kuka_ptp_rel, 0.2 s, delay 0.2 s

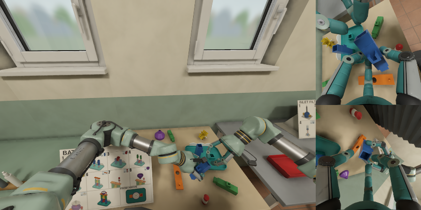R joints 65 47 -60 90 -99 108 71, 460 -173 218, -30 64 -71, -30 64 70, 39, tips 0 -47 147, 15 9 147, -15 9 147. L joints 76 20 -100 114 -154 55 -58, 454 -118 151, 30 -64 -70, -91 -42 -1, 17, tips 0 37 146, 5 -3 145, -5 -3 145. Torso joints 407. Base. Head 12 30. Camera 115 16 688, 85 17 -50, 20 -98 0

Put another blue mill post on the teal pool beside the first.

R: PTP_REL {A1 -0.01, A2 -1.01, A3 -0.87, A4 0.82, A5 -1.22, A6 -0.45, A7 0.52}
R: GRIP(38.4)
L: GRIP(21.7)
